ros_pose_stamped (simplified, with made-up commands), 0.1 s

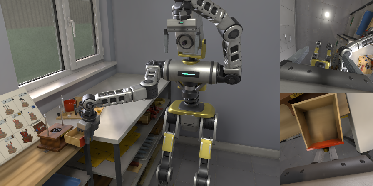R 517 -402 53, -3 -15 -99, -99 11 1, 17. L 404 14 485, 0 0 -100, 0 -100 0, 110. Base. Camera 1306 192 624, -88 -35 -33, -36 93 -3
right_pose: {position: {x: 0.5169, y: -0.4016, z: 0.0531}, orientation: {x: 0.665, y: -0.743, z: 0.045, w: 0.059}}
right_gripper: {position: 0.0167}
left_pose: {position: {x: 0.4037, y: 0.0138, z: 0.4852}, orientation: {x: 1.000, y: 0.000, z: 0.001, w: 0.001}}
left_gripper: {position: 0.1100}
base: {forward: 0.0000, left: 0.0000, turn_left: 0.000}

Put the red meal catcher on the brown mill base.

right_pose: {position: {x: 0.5209, y: -0.4163, z: 0.0381}, orientation: {x: 0.670, y: -0.738, z: 0.047, w: 0.058}}
right_gripper: {position: 0.0000}
left_pose: {position: {x: 0.4035, y: 0.0134, z: 0.4853}, orientation: {x: 1.000, y: 0.000, z: 0.000, w: 0.001}}
base: {forward: -0.0001, left: 0.0000, turn_left: 0.000}
